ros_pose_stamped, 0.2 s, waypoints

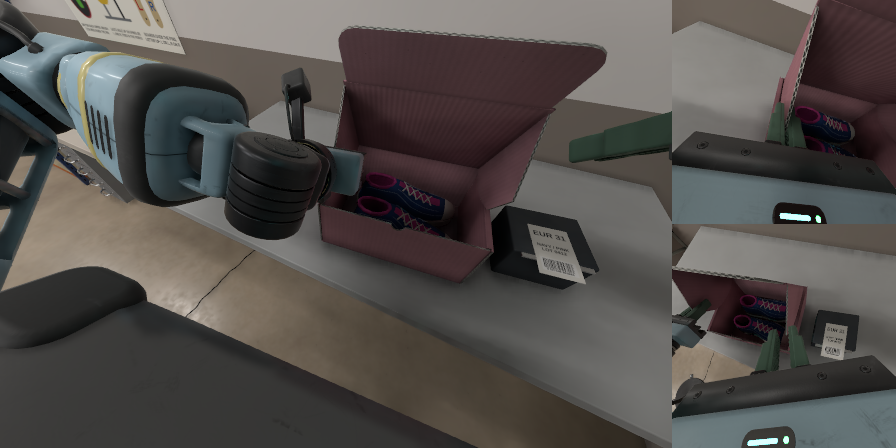R 456 -133 274, 63 28 -72, 41 -91 1, 14. L 517 131 166, 90 2 -43, 2 -100 1, 2. Base. Camera 210 26 384, 59 22 -77, 34 -94 0
right_pose: {position: {x: 0.4564, y: -0.1330, z: 0.2743}, orientation: {x: -0.906, y: -0.198, z: -0.366, w: 0.074}}
right_gripper: {position: 0.0141}
left_pose: {position: {x: 0.5173, y: 0.1311, z: 0.1657}, orientation: {x: -0.846, y: -0.015, z: -0.532, w: 0.000}}
left_gripper: {position: 0.0020}
base: {forward: 0.0000, left: 0.0000, turn_left: 0.000}

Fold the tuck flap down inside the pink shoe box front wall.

right_pose: {position: {x: 0.4582, y: -0.1338, z: 0.3015}, orientation: {x: -0.891, y: -0.273, z: -0.347, w: 0.103}}
left_pose: {position: {x: 0.5176, y: 0.1311, z: 0.1652}, orientation: {x: -0.847, y: -0.015, z: -0.532, w: 0.004}}
left_gripper: {position: 0.0001}
